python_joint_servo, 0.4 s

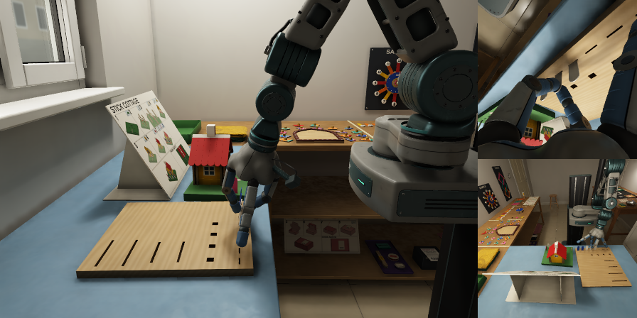R joints -83 86 23 135 11 5 -9, 426 80 61, 27 -21 -94, 96 8 25, 0, tips 0 -8 158, 124 0 139, 0 9 158, -124 0 138. Torso joints 580. Base. Camera 376 774 382, 8 -95 -29, -100 -8 -1
arm.servo_j([-1.444, 1.502, 0.409, 2.351, 0.194, 0.094, -0.159])
arm.gripper.move(0.000)
arm.move_thumb(0.000, -0.008, 0.158)
arm.move_index(0.124, 0.000, 0.139)
arm.move_middle(0.000, 0.009, 0.158)
arm.move_ring(-0.124, 0.000, 0.138)
torso.move(0.580)
base.move(0.000, 0.000, 0.000)

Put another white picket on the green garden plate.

arm.servo_j([-1.440, 1.500, 0.355, 2.355, 0.194, 0.143, -0.171])
arm.move_thumb(0.000, 0.005, 0.149)
arm.move_index(0.114, 0.000, 0.147)
arm.move_middle(0.000, -0.012, 0.144)
arm.move_ring(-0.114, 0.000, 0.147)
